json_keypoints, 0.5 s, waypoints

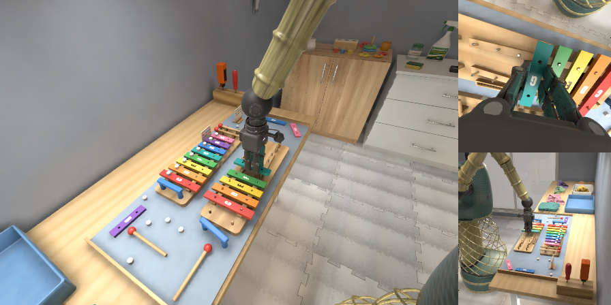R 646 -158 84, 0 0 -100, -12 99 0, 25. Base. Camera 371 293 581, 50 -58 -64, -78 -62 -5
{"arm": {"points": [645.8, -157.6, 204.0, 648.5, -180.2, 84.0, 643.0, -135.3, 84.0]}, "base": [0.0, 0.0, 0.000]}

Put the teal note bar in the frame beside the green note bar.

{"arm": {"points": [646.6, -156.0, 193.3, 649.0, -175.1, 73.4, 644.1, -137.9, 73.2]}, "base": [0.3, 0.0, 0.000]}
